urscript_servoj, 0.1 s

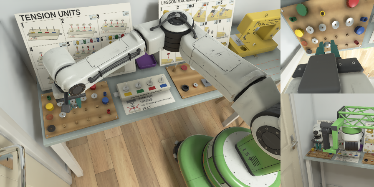R joints 79 88 -101 97 87 -80 106, 779 -347 60, 0 0 -100, -100 -4 0, 24. Torso joints 370. Base. Camera 722 42 704, -26 -49 -83, -95 30 12
servoj([1.3709, 1.5399, -1.7548, 1.6957, 1.5157, -1.3911, 1.8586])
rq_move(190)
set_torso([0.370])
set_base([0.000, 0.000, 0.0000])

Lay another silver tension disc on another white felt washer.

servoj([1.4699, 1.5699, -1.7248, 1.8075, 1.5375, -1.4217, 1.8656])
rq_move(205)
set_base([0.000, 0.000, 0.0001])
